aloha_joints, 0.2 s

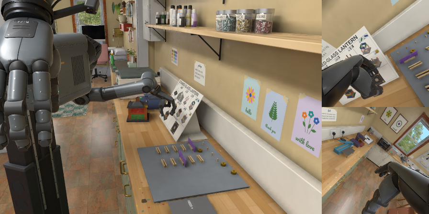R joints 61 114 -43 97 -100 91 -117, 479 -500 530, -1 0 -100, 50 -87 0, 96, tips 17 -13 122, 29 106 123, 6 107 125, -18 107 121. L joints -32 19 22 127 13 -69 28, 330 521 162, 0 -1 -100, -76 -65 0, 36, tips 17 -20 124, 26 -73 125, 6 -73 124, -13 -40 66. Torso joints 848. Base. Camera 740 -762 660, -31 89 -32, 94 33 0
[-0.551, 0.326, 0.388, 2.224, 0.232, -1.213, 0.486, 0.38, 0.017, -0.020, 0.124, 0.026, -0.073, 0.125, 0.006, -0.073, 0.124, -0.013, -0.040, 0.066, 1.073, 1.986, -0.754, 1.698, -1.751, 1.585, -2.046, 1.00, 0.017, -0.013, 0.122, 0.029, 0.106, 0.123, 0.006, 0.107, 0.125, -0.018, 0.107, 0.121, 0.848, 0.000, 0.000, 0.000]

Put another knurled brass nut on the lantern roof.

[-0.382, 0.283, 0.240, 2.125, -0.011, -1.287, 0.653, 0.38, 0.017, -0.020, 0.124, 0.025, -0.073, 0.125, 0.006, -0.073, 0.125, -0.013, -0.041, 0.066, 1.073, 1.985, -0.754, 1.697, -1.750, 1.585, -2.047, 1.00, 0.017, -0.013, 0.122, 0.029, 0.106, 0.124, 0.006, 0.107, 0.125, -0.018, 0.107, 0.121, 0.848, 0.000, 0.000, 0.000]
